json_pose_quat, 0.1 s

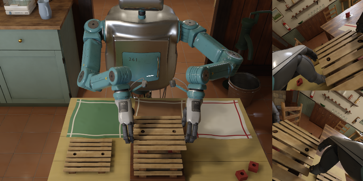R 664 -41 990, 1 21 -98, 100 -8 -1, 65, tips 10 8 124, 18 88 125, 4 88 125. L 662 158 992, 1 -20 -98, -100 -9 1, 64, tips 9 -8 124, 18 -89 125, 4 -86 125. Base. Camera 1398 -28 1779, -78 0 -62, 0 100 0
{"right": {"position": [0.664, -0.041, 0.990], "rotation": [0.074, -0.730, -0.675, -0.073], "gripper": 0.065, "thumb": [0.010, 0.008, 0.124], "index": [0.018, 0.088, 0.125], "middle": [0.004, 0.088, 0.125]}, "left": {"position": [0.662, 0.158, 0.992], "rotation": [0.069, 0.736, -0.669, 0.070], "gripper": 0.064, "thumb": [0.009, -0.008, 0.124], "index": [0.018, -0.089, 0.125], "middle": [0.004, -0.086, 0.125]}, "base": [0.000, 0.000, 0.000]}

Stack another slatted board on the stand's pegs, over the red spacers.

{"right": {"position": [0.662, -0.034, 0.985], "rotation": [0.076, -0.725, -0.680, -0.075], "gripper": 0.067, "thumb": [0.015, 0.006, 0.124], "index": [0.021, 0.087, 0.125]}, "left": {"position": [0.661, 0.152, 0.987], "rotation": [0.071, 0.732, -0.674, 0.073], "gripper": 0.066, "thumb": [0.015, -0.007, 0.125], "index": [0.021, -0.089, 0.125]}}
